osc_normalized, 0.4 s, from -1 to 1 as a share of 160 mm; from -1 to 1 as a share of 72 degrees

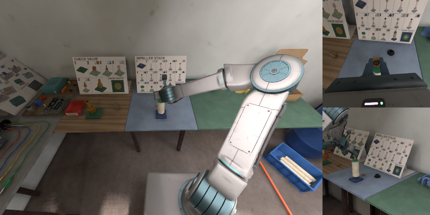R 590 159 1003, 73 18 -66, 24 -97 0, 19. Camera 3 151 1525, 67 1 -74, 1 -100 0

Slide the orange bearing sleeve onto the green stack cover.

[-0.001, 0.000, -0.120, 0.000, 0.000, 0.000, 1.00]
